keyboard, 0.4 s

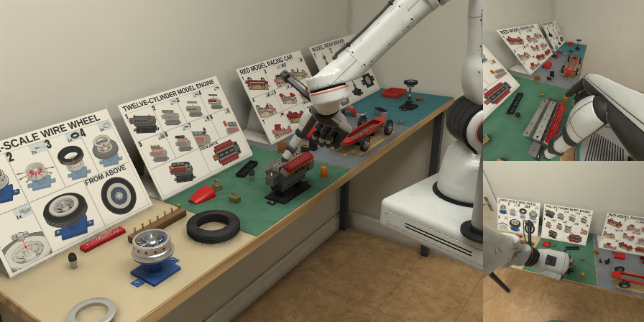R 147 490 1269, -40 86 31, 63 2 77, 96, tips 21 -14 176, 22 145 177, 9 62 105, -14 57 94, -30 55 84. Base. Camera 641, -2 38 92, 100 5 0

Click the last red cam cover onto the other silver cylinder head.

> d1 w1 B 0 6 0.0
